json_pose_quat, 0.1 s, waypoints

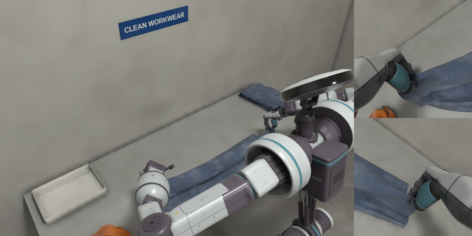R 519 -469 911, -1 0 -100, 100 1 -1, 0, tips 23 40 153, 30 60 154, 8 58 154. L 568 453 952, 0 0 -100, -100 -1 0, 2, tips 22 -36 153, 30 -58 153, 10 -59 154. Base. Camera -425 934 2176, 67 -46 -58, -59 -80 -4
{"right": {"position": [0.519, -0.469, 0.911], "rotation": [0.004, -0.703, -0.711, 0.002], "gripper": 0.000, "thumb": [0.023, 0.040, 0.153], "index": [0.030, 0.060, 0.154], "middle": [0.008, 0.058, 0.154]}, "left": {"position": [0.568, 0.453, 0.952], "rotation": [0.001, 0.710, -0.704, 0.002], "gripper": 0.002, "thumb": [0.022, -0.036, 0.153], "index": [0.030, -0.058, 0.153], "middle": [0.010, -0.059, 0.154]}, "base": [0.000, 0.000, 0.000]}

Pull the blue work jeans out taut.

{"right": {"position": [0.531, -0.470, 0.899], "rotation": [0.002, -0.706, -0.708, -0.002], "thumb": [0.026, 0.076, 0.137], "index": [0.028, 0.036, 0.142], "middle": [0.007, 0.047, 0.147]}, "left": {"position": [0.589, 0.453, 0.935], "rotation": [0.003, 0.710, -0.704, 0.004], "gripper": 0.000, "thumb": [0.026, -0.074, 0.138], "index": [0.028, -0.036, 0.142], "middle": [0.007, -0.048, 0.148]}, "base": [0.000, 0.000, -0.001]}
